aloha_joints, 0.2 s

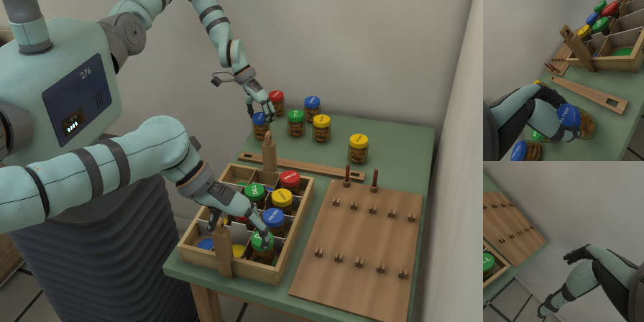R joints 95 67 -86 116 -140 79 -124, 508 -168 1069, -1 0 -100, 100 0 -1, 81, tips 13 -10 103, 18 89 104, 3 90 105. L joints 21 108 -56 129 45 -19 58, 341 387 922, 0 0 -100, -95 32 0, 41, tips 13 -11 105, 18 -64 105, 3 -66 106. Torso joints 298. Base. Camera 746 -618 1624, -34 71 -62, 93 36 -9
[0.373, 1.893, -0.981, 2.244, 0.788, -0.336, 1.009, 0.51, 0.013, -0.011, 0.105, 0.018, -0.064, 0.105, 0.003, -0.066, 0.106, 1.660, 1.169, -1.505, 2.023, -2.440, 1.376, -2.160, 1.00, 0.013, -0.010, 0.103, 0.018, 0.089, 0.104, 0.003, 0.090, 0.105, 0.298, 0.000, 0.000, 0.000]

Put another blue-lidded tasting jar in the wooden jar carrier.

[0.466, 1.864, -0.969, 2.316, 1.055, -0.411, 0.726, 0.32, 0.014, -0.034, 0.100, 0.017, -0.050, 0.103, 0.004, -0.057, 0.103, 1.660, 1.168, -1.505, 2.022, -2.440, 1.376, -2.160, 1.00, 0.013, -0.010, 0.103, 0.018, 0.089, 0.104, 0.003, 0.090, 0.105, 0.298, 0.000, 0.000, 0.000]
